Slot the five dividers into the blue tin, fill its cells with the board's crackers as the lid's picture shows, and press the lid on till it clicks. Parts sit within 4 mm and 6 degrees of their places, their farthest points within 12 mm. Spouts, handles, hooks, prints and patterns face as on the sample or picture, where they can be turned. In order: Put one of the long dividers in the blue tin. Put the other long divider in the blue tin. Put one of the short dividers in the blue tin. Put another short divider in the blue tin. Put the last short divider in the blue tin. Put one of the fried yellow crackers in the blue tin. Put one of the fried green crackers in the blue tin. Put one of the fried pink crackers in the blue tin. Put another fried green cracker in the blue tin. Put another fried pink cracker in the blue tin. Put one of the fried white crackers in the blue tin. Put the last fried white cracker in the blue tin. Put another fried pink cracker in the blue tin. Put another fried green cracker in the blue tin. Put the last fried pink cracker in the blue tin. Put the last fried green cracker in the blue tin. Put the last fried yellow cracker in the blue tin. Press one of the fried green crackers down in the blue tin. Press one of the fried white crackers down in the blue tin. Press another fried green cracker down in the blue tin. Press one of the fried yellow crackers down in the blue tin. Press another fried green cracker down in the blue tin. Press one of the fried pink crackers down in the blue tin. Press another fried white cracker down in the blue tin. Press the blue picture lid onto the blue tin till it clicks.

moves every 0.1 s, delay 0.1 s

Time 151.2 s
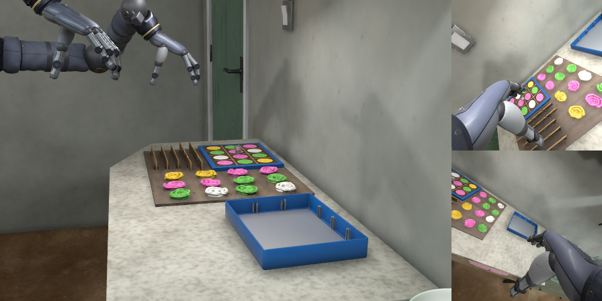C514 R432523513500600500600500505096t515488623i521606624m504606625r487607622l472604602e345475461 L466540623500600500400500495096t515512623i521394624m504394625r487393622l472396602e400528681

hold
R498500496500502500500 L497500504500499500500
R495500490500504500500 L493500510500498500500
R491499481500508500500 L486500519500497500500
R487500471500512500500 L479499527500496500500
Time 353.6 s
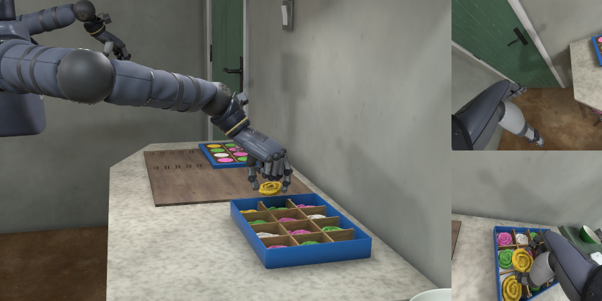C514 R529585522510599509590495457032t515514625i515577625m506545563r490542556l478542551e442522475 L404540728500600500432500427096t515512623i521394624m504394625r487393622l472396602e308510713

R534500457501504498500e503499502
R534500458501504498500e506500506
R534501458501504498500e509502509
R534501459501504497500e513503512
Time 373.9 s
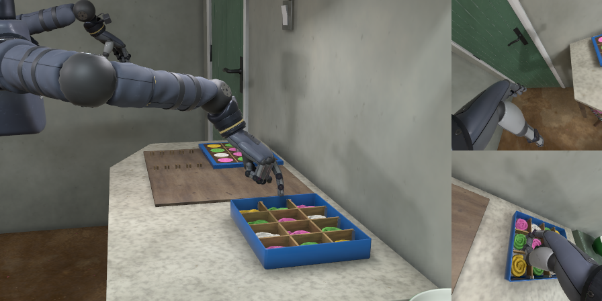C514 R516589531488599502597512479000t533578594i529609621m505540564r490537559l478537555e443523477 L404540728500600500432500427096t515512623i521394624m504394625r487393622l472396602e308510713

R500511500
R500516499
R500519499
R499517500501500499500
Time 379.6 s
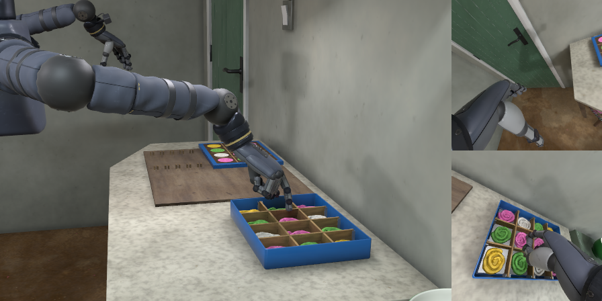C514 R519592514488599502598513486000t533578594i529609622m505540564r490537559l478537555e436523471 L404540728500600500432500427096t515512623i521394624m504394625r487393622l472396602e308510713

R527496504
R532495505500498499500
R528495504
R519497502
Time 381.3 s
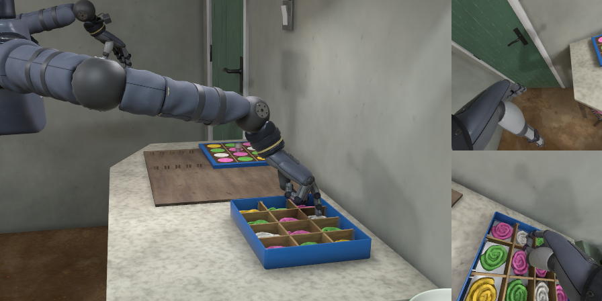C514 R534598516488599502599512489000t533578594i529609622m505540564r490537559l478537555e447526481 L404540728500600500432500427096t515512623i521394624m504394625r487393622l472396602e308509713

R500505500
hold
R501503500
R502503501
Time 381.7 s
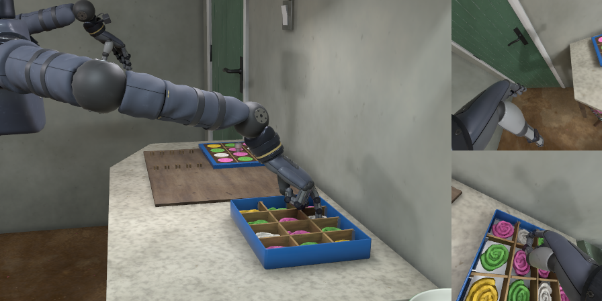C514 R535598516489599502599511489000t533578594i529610621m505540564r490537559l478537555e447526481 L404540728500600500432500427096t515512623i521394624m504394625r487393622l472396602e308509713

R502503501
hold
R501503500
R501501500
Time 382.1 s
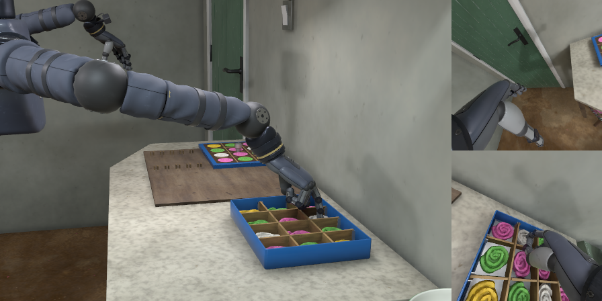C514 R535598516489599502599511489000t533578594i529610621m505540564r490537559l478537555e448526482 L404540728500600500432500427096t515512623i521394624m504394625r487393622l472396602e308509713

R500495500
R499488500
R500484500
R500484500
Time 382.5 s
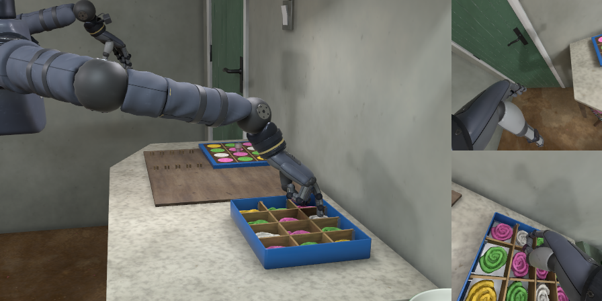C514 R535595516488599502599512489000t533578594i529610621m505540564r490537559l478537555e447525481 L404540728500600500432500427096t515512623i521394624m504394625r487393622l472396602e308509713

R500490500
R500496500
hold
hold
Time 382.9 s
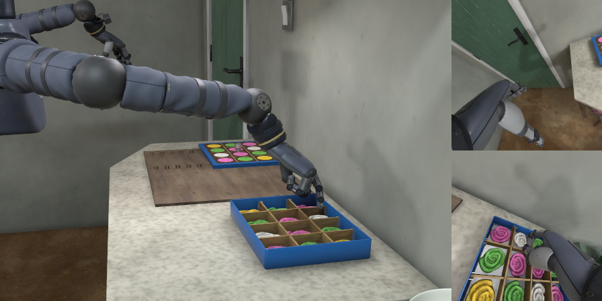C514 R535592516488599502599512489000t533578594i529610621m505540564r490537559l478537555e447524481 L404540728500600500432500427096t515512623i521394624m504394625r487393622l472396602e308509713

R500492500
R499483502
R497477513499498500500
R495476527499495499500
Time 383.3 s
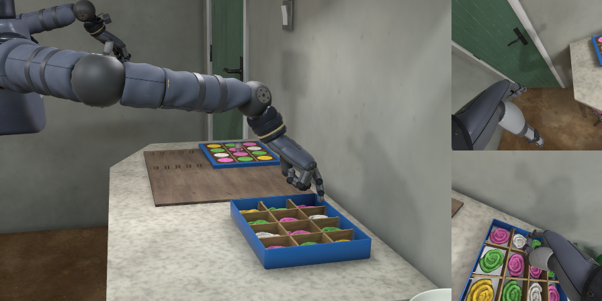C514 R535586518488599501599512490000t533578594i529609622m505540564r490537559l478537555e447523481 L404540728500600500432500427096t515512623i521394624m504394625r487393622l472396602e308509713

R494481541500493499500
R492489550500492499500e512494513
R491495555500490499500e514496516
R491497556500490499500e515497521
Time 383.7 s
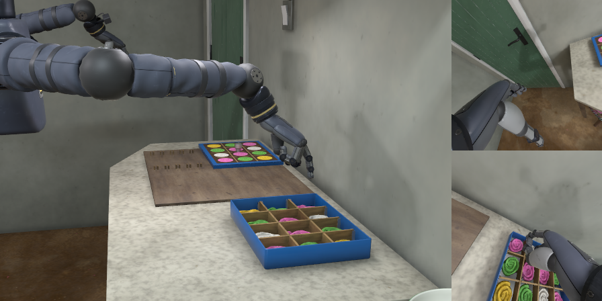C514 R532580539490600499599510502000t533578594i529609622m505540564r490537559l478537555e451520486 L404540728500600500432500427096t515512623i521394624m504394625r487393622l472396602e308509713

R491500555500490499500e516500522
R491500555501490499500e516500524
R491501555501491499500e515501525
R491500555500491499500e515500528
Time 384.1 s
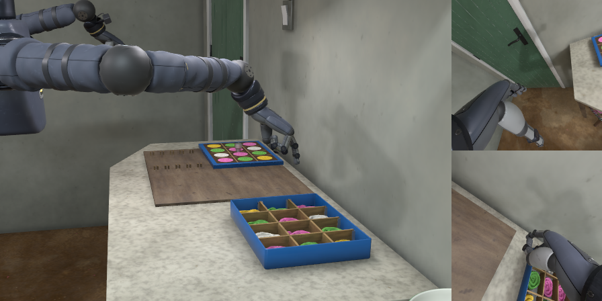C514 R528580563492600498598508517000t533578594i529609622m505540564r490537559l478537555e458520496 L404540728500600500432500427096t515512623i521394624m504394625r487393622l472396602e308510713

R491500555500490499500e515501530
R491500555501490499500e514500533
R491500555501490499500
R491500555501491498500
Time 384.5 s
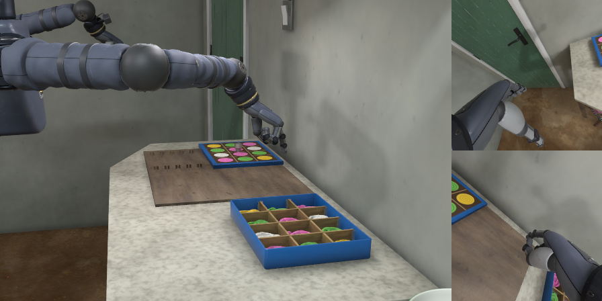C514 R524580587493600498595507531000t533578594i529609622m505540564r490537559l478537555e464521510 L404540728500600500432500427096t515512623i521394624m504394625r487393622l472396602e308510713

R491500555501491498500
R491500554501490499500e509500539
R491500554500490499500
R491500555501490498500
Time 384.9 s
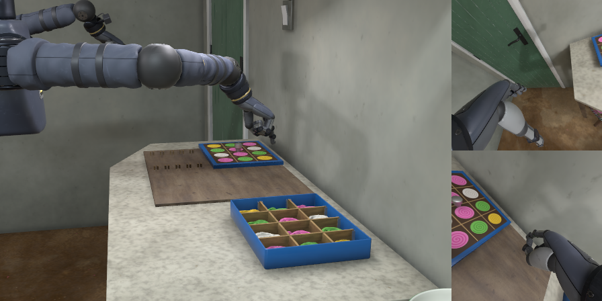C514 R520580611496600497589505544000t533578594i529609621m505540564r490537559l478537555e468521527 L404540728500600500432500427096t515512623i521394624m504394625r487393622l472396602e308510713

R490501555501490498500
R491500554501491499500
R491500555501491499500e496502546
R491501555501490499500e493502548
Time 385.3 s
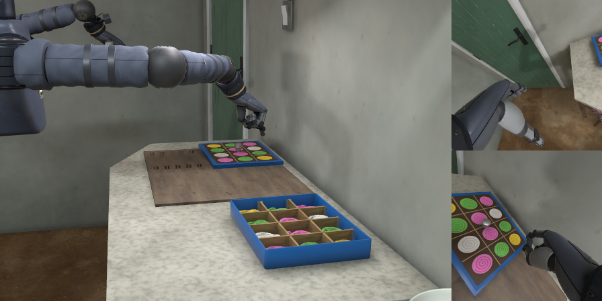C514 R517581635498600498582503557000t533578594i529609622m505540564r490537559l478537555e468523547 L404540728500600500432500427096t515512623i521394624m504394625r487393622l472396602e308510713

R491503554501490498500e490506550
R491506553501491498500e485509549
R492510547501492499500e482510548
R493513539501493499500
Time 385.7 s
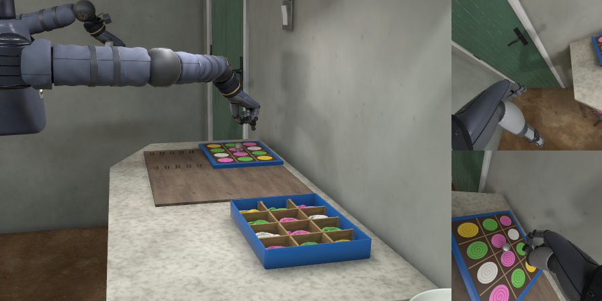C514 R513583657499600498573502568000t533578594i529609622m505540564r490537559l478537555e461527569 L404540728500600500432500427096t515512623i521394624m504394625r487393622l472396602e308510713

R496514525501495499500
R498513512
R500508504
hold
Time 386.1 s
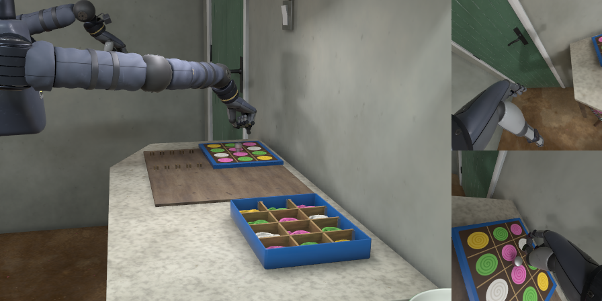C514 R512588665500600499570501571000t533578594i529609622m505540564r490537559l478537555e456530578 L404540728500600500432500427096t515512623i521394624m504394625r487393622l472396602e308510713

hold
hold
Rt500498503m500500501
Rt499484516i499499501m500498513
Rt493453531i497498502m500510540r500500501l500500501
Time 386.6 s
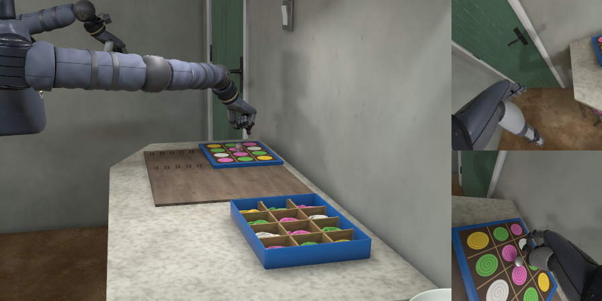C514 R512588665500600499570501571000t532575599i528609622m505539567r490537559l478537555e457531578 L404540728500600500432500427096t515512623i521394624m504394625r487393622l472396602e308510713

Rt488426528i496496503m500541557r500501503l501501503
Rt486429514i496497502m501565546r500502506
Rt488452499m501557522l501500502
Rt493476495m500531503l500500502
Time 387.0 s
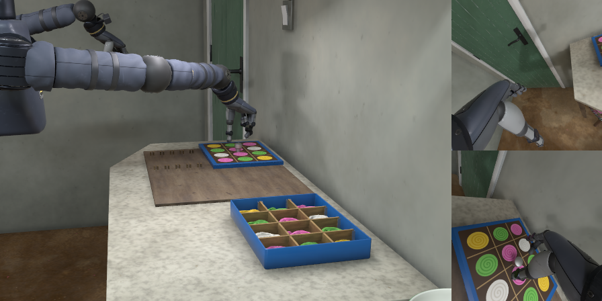C514 R512588665500600499570501571088t518498626i524606624m506596626r490539564l479538557e457531578 L404540728500600500432500427096t515512623i521394624m504394625r487393622l472396602e308510713

Rm500511499
Rr500501501l501501501
R500502499t500511501i500492501m500492500r500501501l501501501
R500507499501500500500t500511501i500488501m500488500
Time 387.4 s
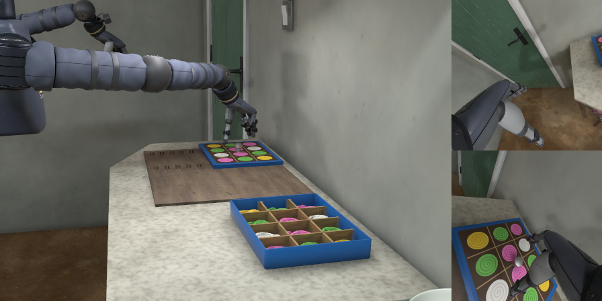C514 R512588665500600499570500571096t515490624i523604625m506605625r490540565l479539559e457531577 L404540728500600500432500427096t515512623i521394624m504394625r487393622l472396602e308510713

R500511500t500513501i500487501m500488500
R500513500t500511500i500488500m500488500
R500513500t500512500i500488500m500488500
R500511500t500512500i500489500m500488500
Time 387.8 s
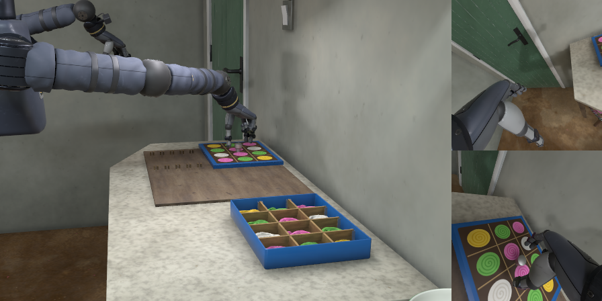C514 R512594665500600500570500571066t515507625i523587626m506588625r490540566l479539559e456534578 L404540728500600500432500427096t515512623i521394624m504394625r487393622l472396602e308510713

R500507500t500501500i500501500m500499500
Rt500506500i500499500m500498500r500500499l500500499
R500500500t500501500i500496500m500496500r500500501l500500501
Rt500503500i500496500r500500501l500500501
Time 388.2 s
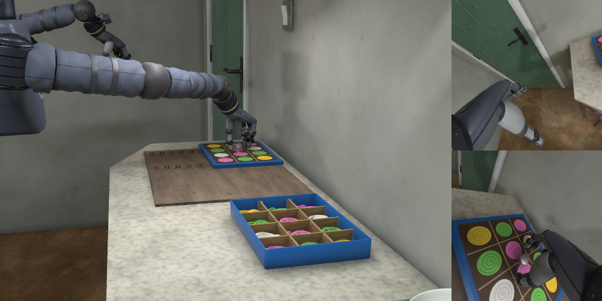C514 R512596665500600500570500571054t515513625i523582626m506582626r490540566l479539559e455535578 L404540728500600500432500427096t515512623i521394624m504394625r487393622l472396602e308510713

Rt500504500i500495500m500495500r500500501l500500501
Ri500495500m500495500
Ri500495500m500495500
Rt500504500i500494500m500495500
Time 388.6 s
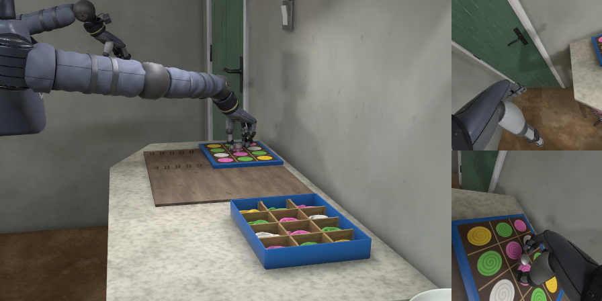C514 R512596665500600500570500571044t515517625i523576626m506575626r490540567l478539560e455535578 L404540728500600500432500427096t515512623i521394624m504394625r487393622l472396602e308510713

Rt500504500i500494500m500495500
Rt500504500i500494500m500495500
Rt500505500i500494500m500495500
Rt500505500i500494500m500495500
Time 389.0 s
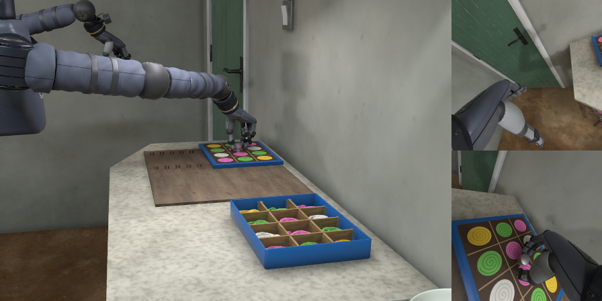C514 R512596665500600500570500571033t515521625i523569626m506569626r490540567l478539560e455535578 L404540728500600500432500427096t515512623i521394624m504394625r487393622l472396602e308510713

Rt500505500i500494500m500495500
Rt500505500i500494500m500495500
Rt500505500i500494500m500495500
Rt499505500i500494500m500494500
